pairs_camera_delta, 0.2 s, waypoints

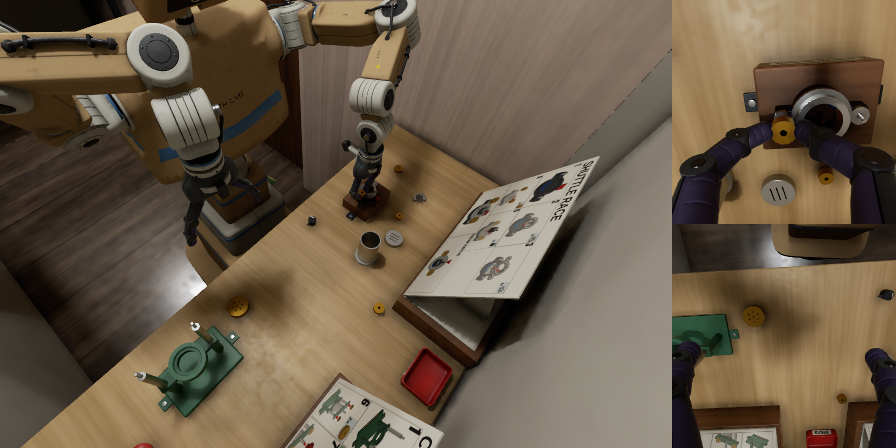R -209 -13 640, -6 53 85, 72 -57 40, 126, tips 0 -74 146, 0 74 147. L 73 -90 944, -6 53 85, 66 -61 43, 15, tips 0 16 146, 0 -16 146. Base. Camera 832, 6 -53 -85

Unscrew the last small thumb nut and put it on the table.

R: position x=+0 y=+0 z=+0 | L: position x=+1 y=+0 z=+0 rotation rx=+1.6 ry=-14.6 rz=-23.2 grip=-14 thumb thumb_x=+0 thumb_y=-11 thumb_z=-4 index index_x=+0 index_y=+14 index_z=-6 | base forward=+0 left=+0 turn_left=+0.0
